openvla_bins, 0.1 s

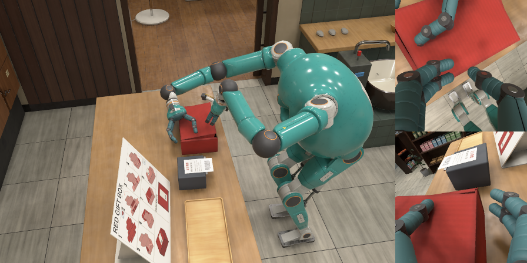R -55 14 1722, 35 83 -43, -92 40 3, 81, tips 0 -49 146, 12 49 147, -12 49 147. L 63 -62 1710, -23 44 87, 40 -77 49, 19, tips 0 18 145, 12 -18 146, -12 -18 146. Base. Camera 1218, -4 -76 -65

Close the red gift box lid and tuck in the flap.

128 128 128 127 127 129 160 128 128 128 128 128 128 128 128 128 125 122 135 123 132 130 26 128 126 127 128 128 128 128 128 128 128 128 128
